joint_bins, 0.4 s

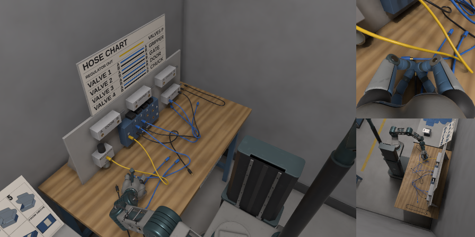R joints -23 112 68 66 45 9 172, -12 -515 24, -69 -41 -59, -1 83 -56, 8, tips 0 -12 150, 5 0 147, 0 15 153, -18 0 154. Torso joints 577. Base. Camera 506 41 1146, -61 -39 -69, -54 84 1

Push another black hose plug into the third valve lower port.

128 128 127 128 128 128 128 0 128 128 129 129 128 130 128 127 128 129 128 128 128 128 128 128
